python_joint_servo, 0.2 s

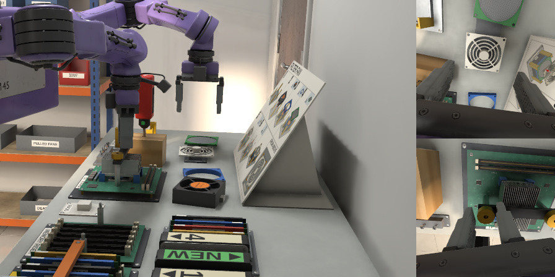R joints 100 8 82 106 69 97 36, 352 73 90, 0 0 -100, 50 -87 0, 35. L joints 135 67 46 114 -45 -99 -6, 454 315 135, 0 -1 -100, 97 25 0, 94. Torso joints 704. Base. Camera 869 -1080 415, -26 94 -24, 96 28 4
right.servo_j([1.754, 0.145, 1.424, 1.842, 1.206, 1.692, 0.632])
right.gripper.move(0.035)
left.servo_j([2.354, 1.173, 0.809, 1.987, -0.791, -1.725, -0.099])
left.gripper.move(0.094)
torso.move(0.704)
base.move(0.000, 0.000, 0.000)

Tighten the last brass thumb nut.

right.servo_j([1.775, 0.144, 1.410, 1.845, 1.231, 1.673, 0.395])
right.gripper.move(0.015)
